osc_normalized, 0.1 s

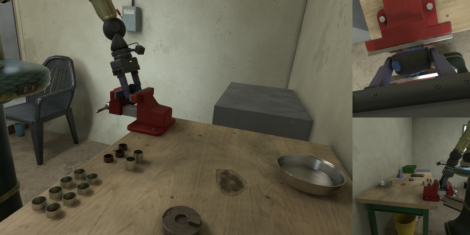R 364 321 113, 34 0 -94, 0 -100 0, 71. Camera 766 -424 320, -28 90 -33, 94 32 7

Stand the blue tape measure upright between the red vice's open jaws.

[-0.003, -0.002, -0.035, 0.000, 0.000, 0.000, -0.12]
